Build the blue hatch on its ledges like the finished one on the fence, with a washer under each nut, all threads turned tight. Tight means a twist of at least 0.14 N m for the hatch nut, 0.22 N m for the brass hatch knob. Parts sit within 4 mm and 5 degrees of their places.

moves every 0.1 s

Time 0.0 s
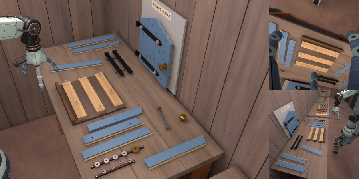C541 R399689491499600500471500596142t500418647i571541647m429541647e347610425

hold
R500503500
R499511500e500510500
R499519500e501520500
R499523499e501524500
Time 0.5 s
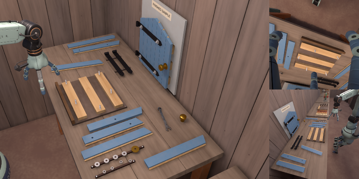C541 R399695491499600499471500596142t500418647i571541647m429541647e347614425

R500522500e501522500
R501521501e501521500
R501518501e500520499
R500512500e500519498
hold
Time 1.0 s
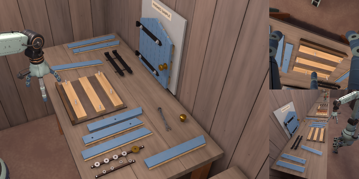C541 R399705491499600500471500596142t500418647i571541647m429541647e347625424

hold
hold
hold
hold
R505503499t500508500i493496500m507496500
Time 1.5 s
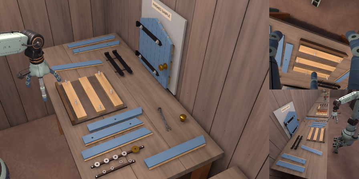C541 R399705491499600500471500596142t500418647i571541647m429541647e347626424

R512507498500499500500t500512500i490494500m510494500
R522513497t500511500i490494500m510494500
R531518495500498500500t500509499i491495499m509495499
R539521494500497500500t500506500i491495500m509495500
R544524494500497499500t500505500i490495500m510495500
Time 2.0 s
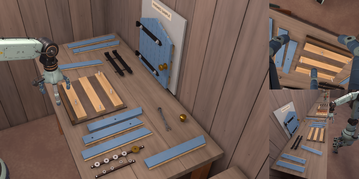C541 R413712489499600500468500595115t500434647i556532647m444532647e353627431

R545525493500497499500t500505500i490494500m510494500
R545525493500497499500t500507500i490494500m510494500
R545526493500498499500t500508500i490494500m510494500
R545526494500498499500t500508500i491495500m509495500
R545525494500497499500t500508500i496498500m504498500
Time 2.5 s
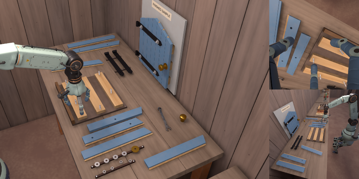C541 R440727486499600500463499593084t500445647i541524647m459524647e370634441

R545525493500497499500t500508500i496498500m504498500
R545525493500497499500t500509500
R545526494500497499500t500499500
R545526494500497499500t500508499i486492497m514492497
R544526494500497499500t500504500i499499500m501499500
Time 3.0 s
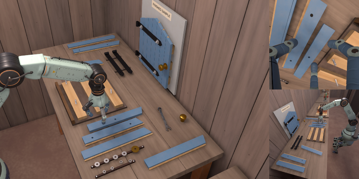C541 R465741482498600500458499591066t500454646i533519646m467519646e390647447

R538526495500498499500t500512498i489493497m511493497
R530525496500498499500t500501500i506503501m494503501
R518520498
R507514500t500496501
R501507500
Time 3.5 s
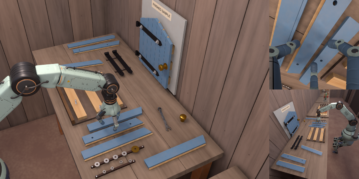C541 R476752481499600500455499590069t500457646i537521647m463521647e402659450

hold
Ri501501500m499501500
hold
R500501501t500498500i502501500m498501500
R500506502
R500512502499500500500
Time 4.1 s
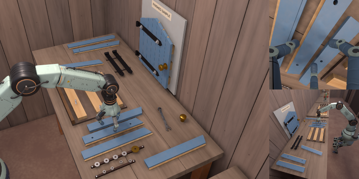C541 R476753481499600500456499590073t500455647i539522647m461522647e402659450

R499517503499500499500
R499519503499500499500
R499517502
R500512501
R500506500
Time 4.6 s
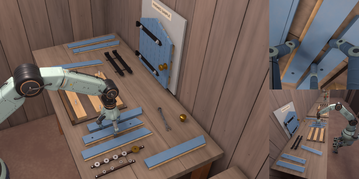C541 R476761482500600499455501590074t500455647i539522647m461522647e404662452

Rm500501500
hold
Rt500506500i495497500m505497500
Rt500512500i490494500m510494500
Rt500512500i490494500m510494500
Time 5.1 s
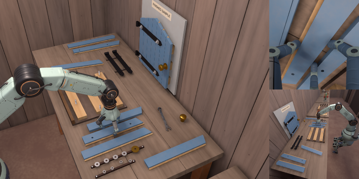C541 R476762482500600498456501590064t500459647i534520647m466520647e404662452

Rt500501500i490494500m510494500
R500501500500500500500t500503499i498498499m502498499
Rt500508498i496495498m504495498
Rt500511497i497495497m503495497
R501497500t500513498i494493498m506493498
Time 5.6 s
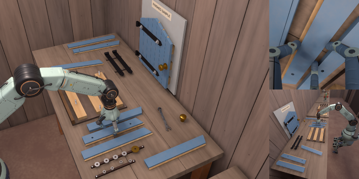C541 R476762482500600498456502590058t500459647i530519646m470519646e404662452

R500491500t500511498i495493498m505493498
R500484500m505492498
R498479499i496492499
R491474491
R481474482500501500500m503492499
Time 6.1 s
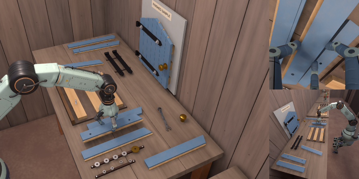C541 R473752479501600499456502590057t500459647i530518646m471519646e400657450

R472481472500503500500
R466490467500503500500
R463494464500503501500i493494498m508495498
R463495464499503501500
R463494463499503501500
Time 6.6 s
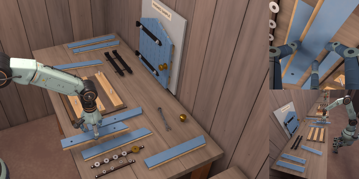C541 R454747460501600499461502592055t500459647i528519646m473519646e384641440

R463494464500503501500
R463494464500503501500m503494498
R464494464499503500500
R464494464499503500500
R463494464499503501500
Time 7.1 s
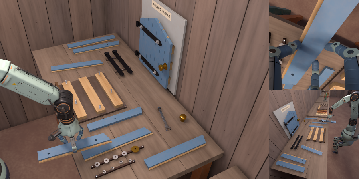C541 R433744440501600499467501594054t500459647i527519646m474519645e366631431

R463494464499503501500
R464494464499503501500
R467495467m503493499
R472496472500502501500
R480497480
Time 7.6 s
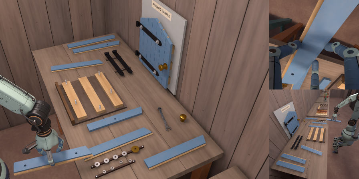C541 R416741423500600499471501596054t500459647i527519646m473519646e348626429

R488498488499501500500i495494498m504494499
R495499495
hold
hold
hold
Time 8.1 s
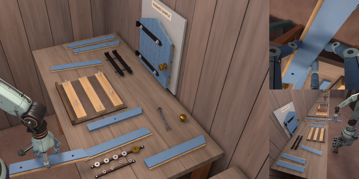C541 R414741421500600498472502596054t500459647i526519646m473519646e345626429

B501501500
B502504501
B503507502
B505510502
R500499500 B507513502
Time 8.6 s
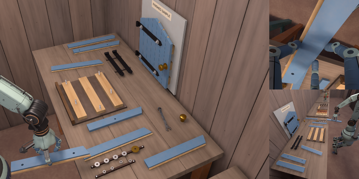C541 R414741425500600498471502596054t500459647i526519646m474519646e345626432

B508516503
B509518504
B510520504
B512523504
B513525505
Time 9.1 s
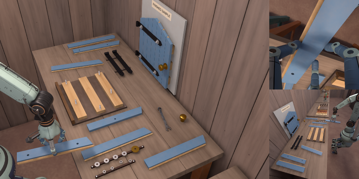C541 R417741438500600499470502595054t500459647i526519646m474519646e347626444

B514527506
B514529506
Ri497493498m505494498 B515531506
B517533506
B518534507
